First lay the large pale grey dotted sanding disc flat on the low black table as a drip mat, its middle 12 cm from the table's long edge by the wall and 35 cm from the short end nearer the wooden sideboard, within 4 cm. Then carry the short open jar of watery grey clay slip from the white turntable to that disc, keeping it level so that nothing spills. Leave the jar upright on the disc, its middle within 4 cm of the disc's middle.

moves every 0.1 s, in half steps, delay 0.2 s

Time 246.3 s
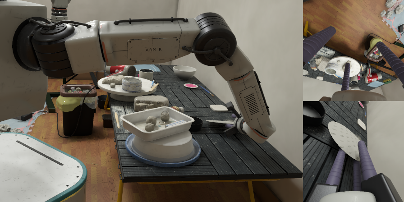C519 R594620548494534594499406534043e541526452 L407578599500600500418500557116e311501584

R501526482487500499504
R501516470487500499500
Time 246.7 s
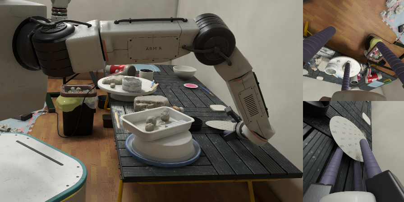C519 R594627545495541591498409541050e540527454 L407578599500600500418500557116e311500584

R502496446490500499504
R502486455489500500500
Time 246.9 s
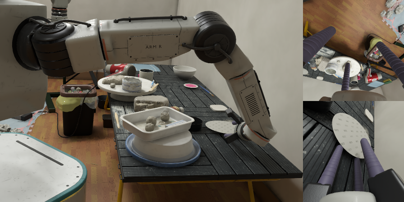C519 R594628541495545589498411545056e540525453 L407578599500600500418500557116e311500584

R501482470489500500500e492468506
R500486486493498499500
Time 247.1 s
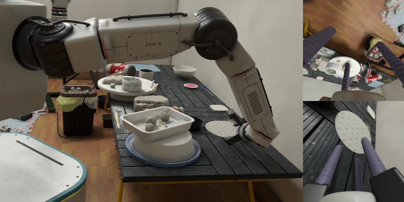C519 R595627535495548588498412548060e540522450 L407578599500600500418500557116e311500584

R499494496
hold
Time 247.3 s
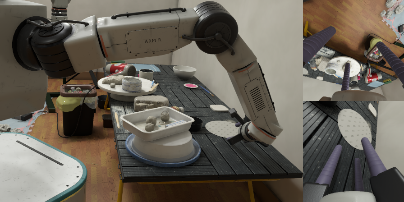C519 R595626531495552586498414552060e539518450 L407578599500600500418500557116e311501584

hold
R493488504497500500503
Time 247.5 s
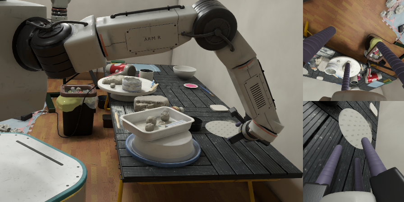C519 R595625531495553585497415553060e539517450 L407578599500600500418500557116e311501584

R486476512494500500507
R475458520490502499500
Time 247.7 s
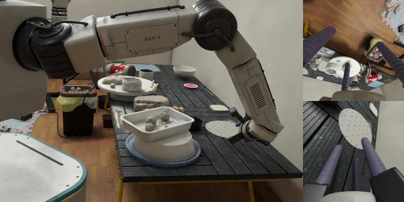C519 R595625531495553585497415553060e539516451 L407578599500600500418500557116e311501584

R467444526484502499506
R457428533482500499500
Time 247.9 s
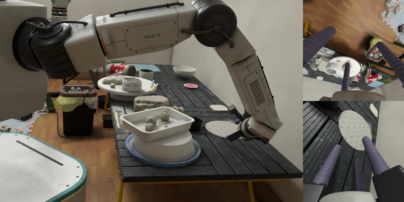C519 R593623532495554584497416554067e538514451 L407578599500600500418500557116e311501584

R451420536479500499506e442404558
R448424539479500499500e432410568
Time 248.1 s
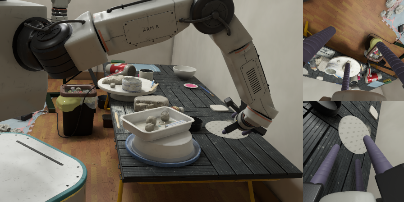C519 R590618535496559581497419559072e535506454 L407578599500600500418500557116e311501584

R444432544479500499505
R437452548477500500500
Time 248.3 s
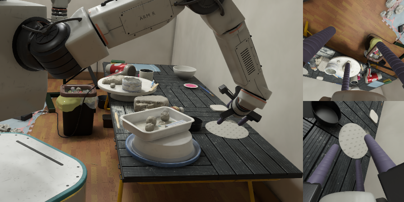C519 R585609539496565576497424565078e528495459 L407578599500600500418500557116e311501584

R430466555480500500503
R422484561480500500500e425468581
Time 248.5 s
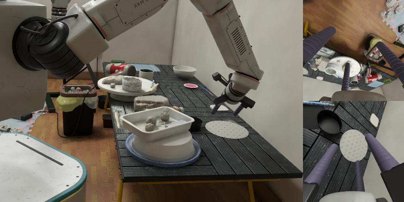C519 R579602543497571571497429571083e520486466 L407578599500600500418500557116e311500584

R416494564479500499504e418478588
R416498564479500499500e417486587
